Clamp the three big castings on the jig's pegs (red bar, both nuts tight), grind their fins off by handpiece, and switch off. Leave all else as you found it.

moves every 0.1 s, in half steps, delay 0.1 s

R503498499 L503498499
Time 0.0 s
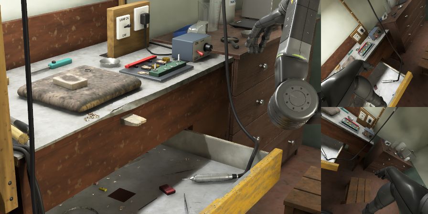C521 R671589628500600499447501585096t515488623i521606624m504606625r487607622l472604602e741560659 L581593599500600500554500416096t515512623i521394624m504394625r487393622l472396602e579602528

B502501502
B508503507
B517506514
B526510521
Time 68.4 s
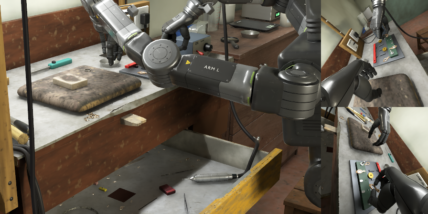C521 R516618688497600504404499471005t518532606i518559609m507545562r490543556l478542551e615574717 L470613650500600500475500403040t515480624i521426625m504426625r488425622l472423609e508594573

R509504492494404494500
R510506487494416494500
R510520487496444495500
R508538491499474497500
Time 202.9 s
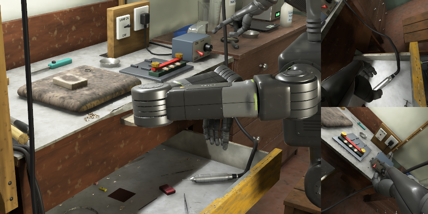C521 R574609698501600500414501550000t533578595i527643597m506540564r490538559l479538554e658595718 L553668617502597477508477403045t515483625i521424626m504423626r488423622l472420609e501611545

done
